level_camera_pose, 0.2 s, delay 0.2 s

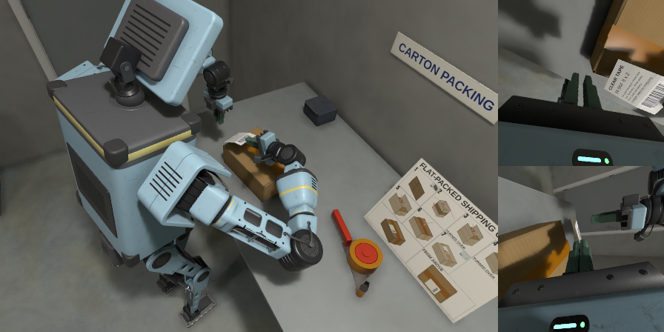R 22 855 855, -65 33 69, -24 -94 23, 0. L -95 864 976, 0 100 0, 70 0 -72, 10. Base. Camera 1066, 2 76 65, 100 -2 0
R506714464435533569476406523000 L476716494500600500570500428010 B500500500

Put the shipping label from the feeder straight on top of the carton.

R506714463435533569476406523000 B514512444
